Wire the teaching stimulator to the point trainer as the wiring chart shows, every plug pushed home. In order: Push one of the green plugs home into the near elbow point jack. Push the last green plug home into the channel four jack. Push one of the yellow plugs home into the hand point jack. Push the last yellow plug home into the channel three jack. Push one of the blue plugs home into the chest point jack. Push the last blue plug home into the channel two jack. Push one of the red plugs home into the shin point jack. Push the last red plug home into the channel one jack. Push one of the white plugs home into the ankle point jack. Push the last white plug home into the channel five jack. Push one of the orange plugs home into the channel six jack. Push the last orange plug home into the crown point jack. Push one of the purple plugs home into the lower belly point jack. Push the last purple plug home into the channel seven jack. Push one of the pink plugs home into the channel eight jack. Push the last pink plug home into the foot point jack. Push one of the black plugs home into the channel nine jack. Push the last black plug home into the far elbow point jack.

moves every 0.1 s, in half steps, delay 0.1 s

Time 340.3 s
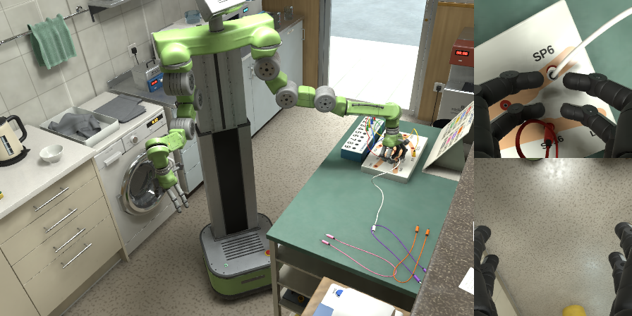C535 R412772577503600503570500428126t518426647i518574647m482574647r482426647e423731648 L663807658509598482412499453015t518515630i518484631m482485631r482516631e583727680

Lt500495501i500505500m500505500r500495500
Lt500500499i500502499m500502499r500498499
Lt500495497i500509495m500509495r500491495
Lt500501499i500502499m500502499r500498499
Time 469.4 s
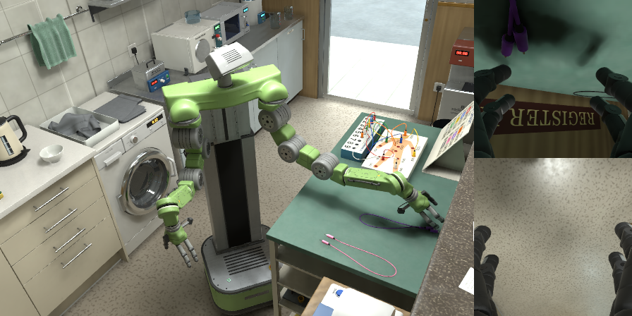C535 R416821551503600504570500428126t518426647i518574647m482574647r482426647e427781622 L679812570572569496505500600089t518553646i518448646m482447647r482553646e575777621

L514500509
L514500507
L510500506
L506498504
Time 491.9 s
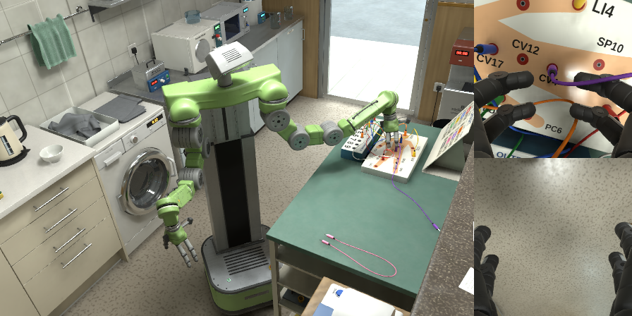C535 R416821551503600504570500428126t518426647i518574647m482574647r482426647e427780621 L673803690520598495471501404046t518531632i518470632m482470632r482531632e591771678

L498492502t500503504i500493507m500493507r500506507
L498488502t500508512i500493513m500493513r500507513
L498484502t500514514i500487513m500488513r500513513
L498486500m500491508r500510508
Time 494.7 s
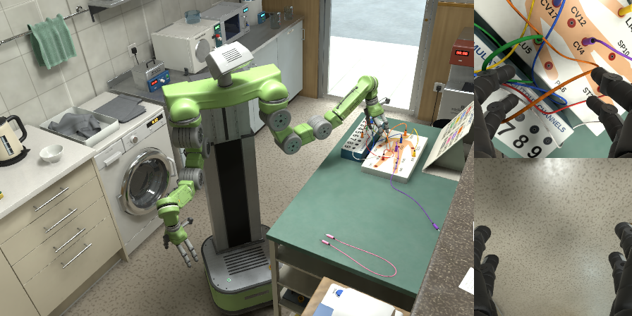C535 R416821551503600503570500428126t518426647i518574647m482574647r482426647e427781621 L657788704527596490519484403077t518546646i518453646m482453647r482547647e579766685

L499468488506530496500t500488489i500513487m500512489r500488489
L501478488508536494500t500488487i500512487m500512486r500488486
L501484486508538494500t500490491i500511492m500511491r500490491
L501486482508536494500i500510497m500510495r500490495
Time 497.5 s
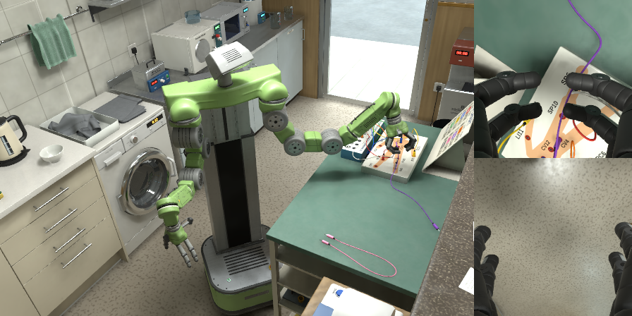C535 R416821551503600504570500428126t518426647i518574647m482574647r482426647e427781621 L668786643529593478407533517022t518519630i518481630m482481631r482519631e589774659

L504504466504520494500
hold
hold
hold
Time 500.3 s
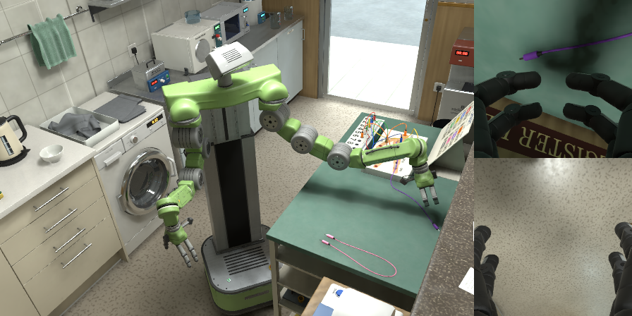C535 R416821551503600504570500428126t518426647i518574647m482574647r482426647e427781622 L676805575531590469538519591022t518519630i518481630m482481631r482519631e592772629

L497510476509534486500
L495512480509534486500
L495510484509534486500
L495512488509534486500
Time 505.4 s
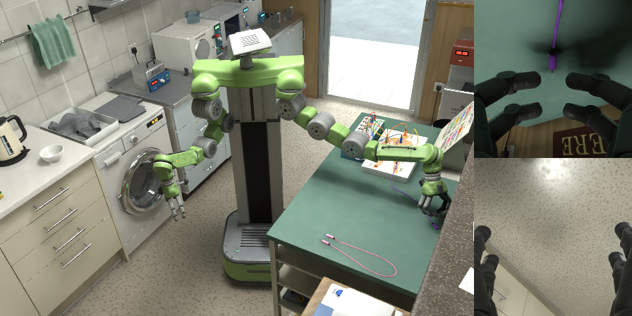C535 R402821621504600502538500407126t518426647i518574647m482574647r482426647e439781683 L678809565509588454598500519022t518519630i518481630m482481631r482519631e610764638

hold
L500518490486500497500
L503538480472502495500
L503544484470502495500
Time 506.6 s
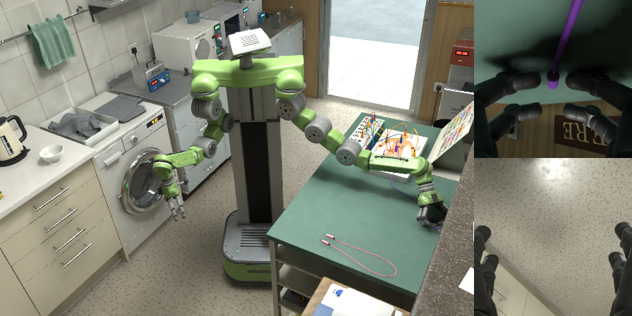C535 R402821621504600502538500407126t518426647i518574647m482574647r482426647e439781683 L679821560513569429598500518022t518519630i518481630m482481631r482519631e606780646

Lt500495501i500504501m500505500r500495500
Lt500495500i500505500m500505500r500495500
Lt500496500i500505500m500505500r500495500
Lt500497500i500505500m500505500r500495500
Li500505500m500505500r500495500
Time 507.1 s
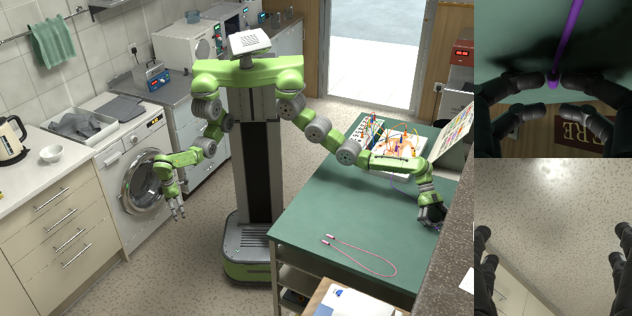C535 R402821621504600502538500407126t518426647i518574647m482574647r482426647e439781683 L679821560513569429598500518010t518513630i518486630m482488631r482512631e606780646

Lt500497500i500505500m500505500r500495500
Lt500502500i500499500m500505500r500495500
Lm500505500r500495500
Lt500498499i500504498m500503498r500497498
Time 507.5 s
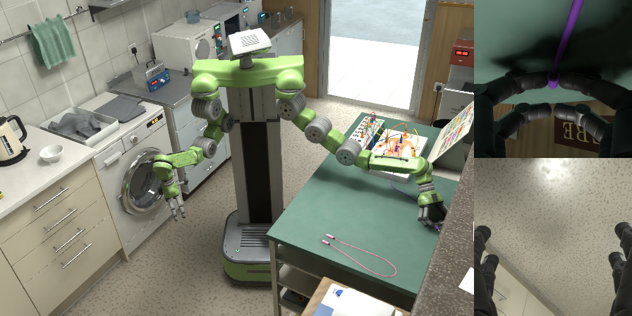C535 R402821621504600502538500407126t518426647i518574647m482574647r482426647e439781683 L679821560513569429598500518010t518513630i518487630m482493631r482507631e606780646

Lt500494497i500510496m500508494r500492494
Lt500490495i500515492m500512490r500488490
L498500502t500490495i500515492m500513491r500487491
L498492502t500490495
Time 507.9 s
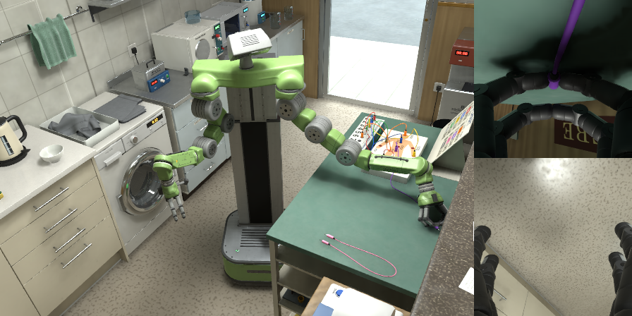C535 R402821621504600502538500407126t518426647i518574647m482574647r482426647e439781683 L679821560513569429598500518007t518512630i518489630m482494629r482506629e606780646

L498484502
L498474502t500492495i500513492m500511493r500489493
L498468504t500495497i500509495m500507496r500493496
L500466510506500496500t500496498i500508497m500505498r500495498
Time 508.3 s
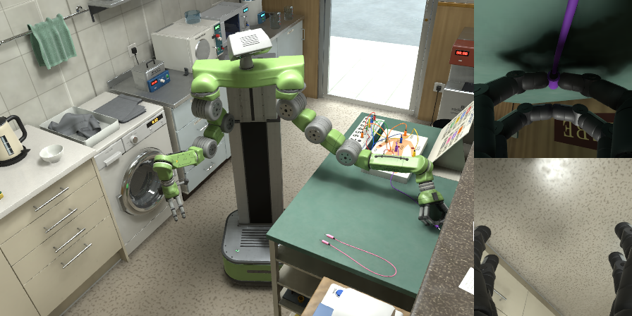C535 R403821621504600502538501407126t518426647i518574647m482574647r482426647e439781683 L679818560513569429598500518006t518511630i518489630m482494629r482506629e606780646

L501466518514502493500
L502472534520504491500i500508496m500505497r500495497
L506476548527504489500t500495497m500506496r500494496
L509478561529504489500t500494496i500510494m500507495r500493495
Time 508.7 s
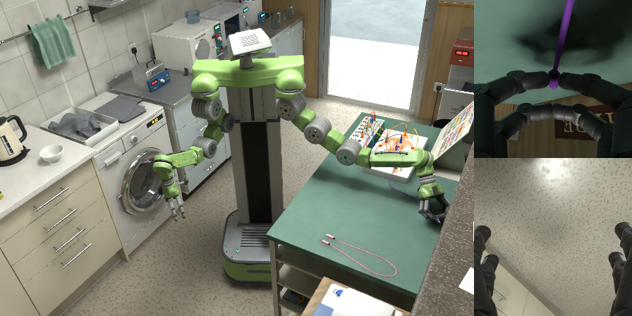C535 R402821621504600502538500407126t518426647i518574647m482574647r482426647e439781683 L680812566516576437598492516006t518512631i518489631m482494630r482506630e606779646

L509478567529506489500t500493496i500511493m500509495r500491495
L509484567531506490500t501492495i500513492m500510494r500490494
L507490558531506490500t501491495i500514492m500512493r500488493
L506492544530508492500t500490494i500515490m500513491r500487491
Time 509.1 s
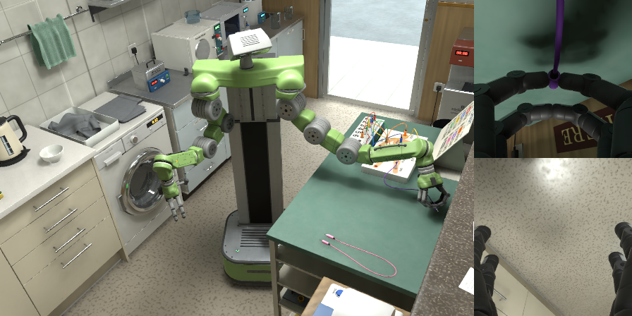C535 R402821621504600502538500407126t518426647i518574647m482574647r482426647e439781683 L682809580521586454598481509006t519511630i518489631m482494629r482506629e606778647

L502496530528508493500
L499496516518504495500
L498498506t500492495i500513492m500511493r500489493
Lt500495497i500509495m500507496r500493496
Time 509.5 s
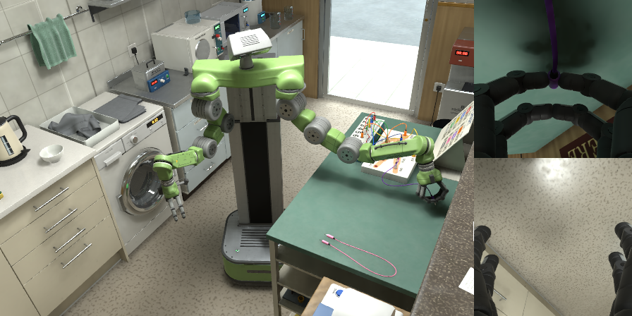C535 R402821621504600502538501407126t518426647i518574647m482574647r482426647e439781683 L683808585524592468597475501006t518511630i518489631m482494629r482506629e607776645

Li500507496m500505497r500495497
hold
Lt500496498 B502494505
B506484514
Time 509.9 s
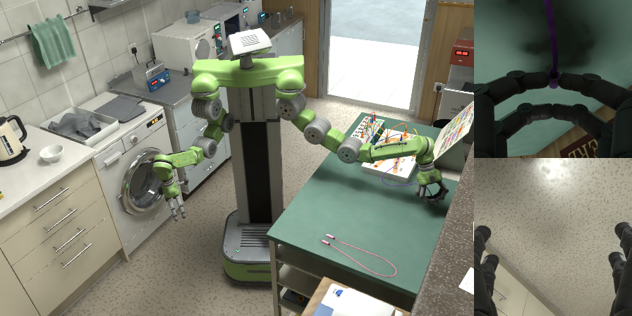C535 R402820620504600502539501408126t518426647i518574647m482574647r482426647e439781682 L683809587524592468597476502006t518512631i518489631m482494629r482506629e606776645

B512472523
B516462531
B520454539
B522448544
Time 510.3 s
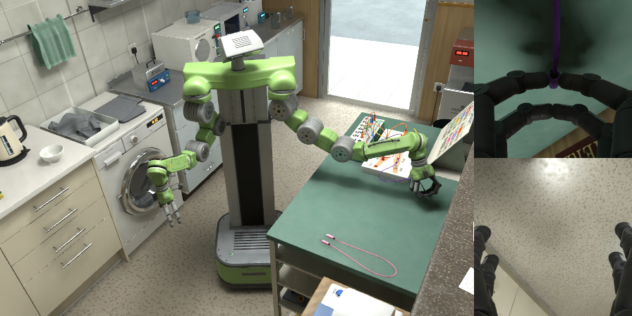C535 R394821607504600502547500411126t518426647i518574647m482574647r482426647e425781672 L677808599527592470596475511006t518512631i518489631m482494629r482506629e595776650

B524444548
B525442550
B526443549
B524446546
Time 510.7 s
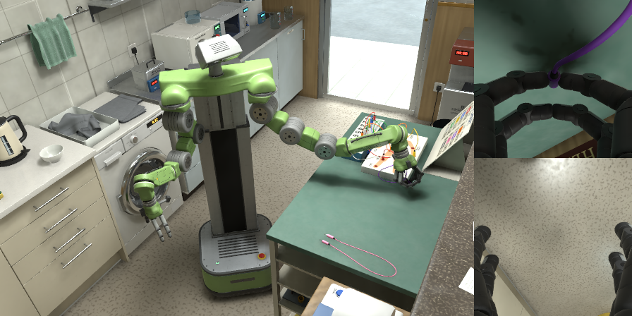C535 R385821584503600503559500419126t518426647i518574647m482574647r482426647e406781652 L666808618531592475594476525006t518512631i518489631m482494629r482506629e577776657

B522450542
B518457537
B514466530
B510476520
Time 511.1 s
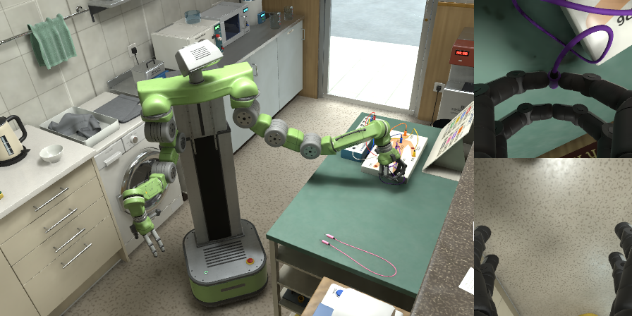C535 R379821564503600504569500427126t518426647i518574647m482574647r482426647e393781636 L654808632534592479590475536006t518512631i518489631m482494629r482506629e563776660

B505487510
hold
hold
hold
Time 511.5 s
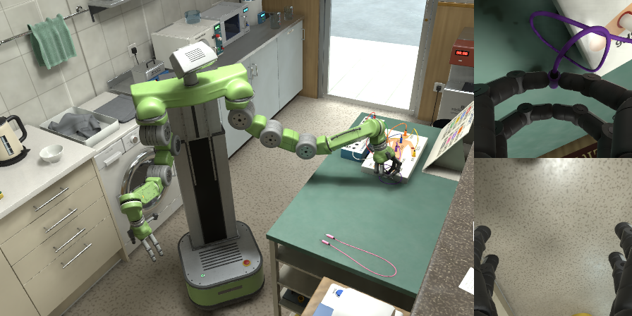C535 R379821562503600504569500428126t518426647i518574647m482574647r482426647e391781633 L653808633534592479590476537006t518512631i518489631m482494629r482506629e560776660

hold
hold
hold
hold
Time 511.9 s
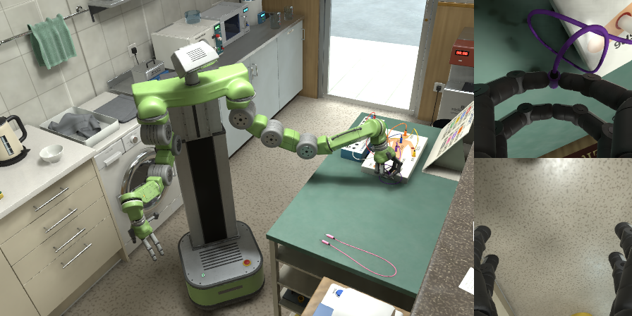C535 R379821562503600504569500428126t518426647i518574647m482574647r482426647e391781633 L653808633534592479590475537006t518512631i518489631m482494629r482506629e560776660

hold
hold
hold
L493488512510502491500
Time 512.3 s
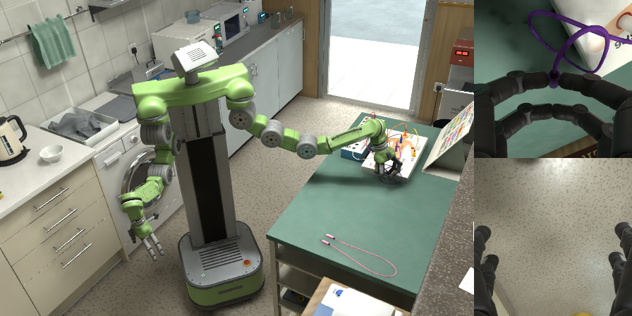C535 R379821562503600503569500428126t518426647i518574647m482574647r482426647e391781633 L653808634535592480589474537006t518512631i518489631m482494629r482506629e560776660

L491478526521504483500
L486476543529504481500t500495497i499508495m500506497r500494497
L483476561531504482500t500494497i499510495m500507496r500493496
L482478577533504486500t500493496i499511494m500509495r500491495
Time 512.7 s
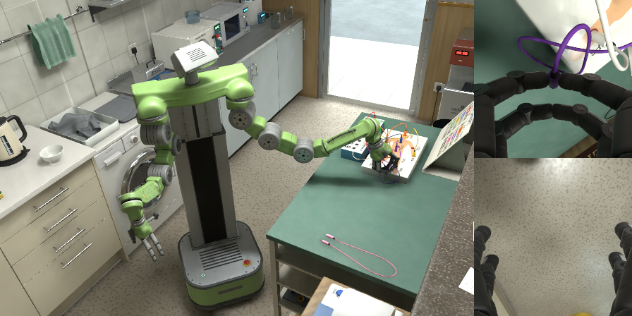C535 R379821562503600504569501428126t518426647i518574647m482574647r482426647e391781633 L651803645547588498585455526006t518512631i518489631m482494629r482506629e555783660

L479478591535502490500t501492495i499513492m500510493r500490493
L479478597536500496500t500490494i500515491m500513492r500487492
L479478601536498500500t500489493i500516490m500514491r500486491
L479482603534498504500
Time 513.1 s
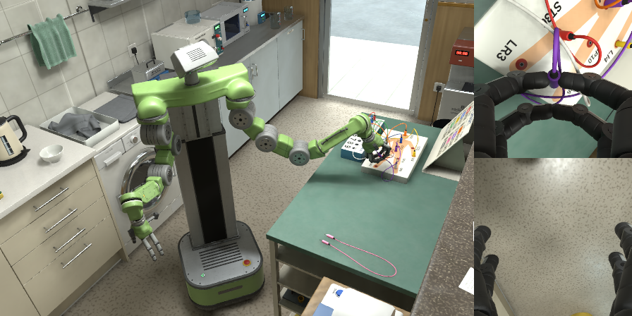C535 R379821562503600503569500428126t518426647i518574647m482574647r482426647e391781633 L648799664550585518584447514006t518511631i518489631m482494629r482506629e552787664

L479484603534498510500
L479486601533498516500
L479488597531496520500
L479492591529498523500
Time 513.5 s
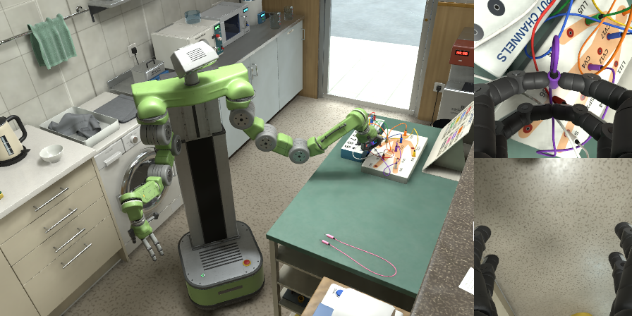C535 R379821562503600503569500428126t518426647i518574647m482574647r482426647e391781633 L643796687541583538589454503006t518511631i518489631m482494629r482506629e553786668

L480494585527498525500
L480496573525498527500
L483500563523500529500
L485502553522502531500
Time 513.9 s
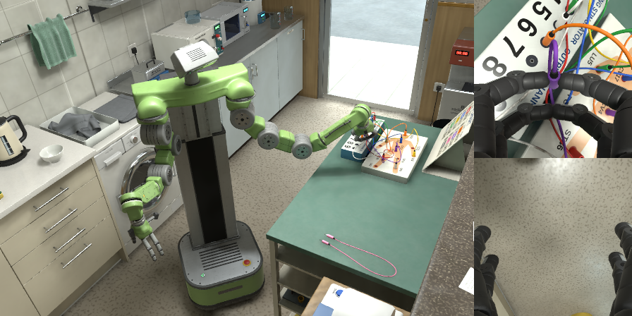C535 R379821562503600504569500428126t518426647i518574647m482574647r482426647e391781633 L639796704524581554596474497006t518511631i518489631m482494629r482506629e556782672

L488506543520502531500t500490494i500515491m500512492r500487492
L488510531516502531500t500489493i500516490m500514491r500486491
L489512521515502527500t500490495i500514492m500512493r500488493
L493508512509502516500t501494496i500510495m500508496r500492496
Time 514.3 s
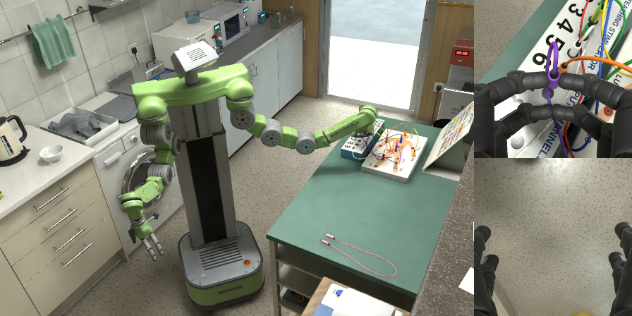C535 R379821562503600504569500428126t518426647i518574647m482574647r482426647e391781633 L637799712505576565600499493006t518511631i518489631m482494630r482506630e560777672

Lt501495497i500509496m500506497r500494497
Lt500494497
hold
L498500500500498498500t500495497i500508496
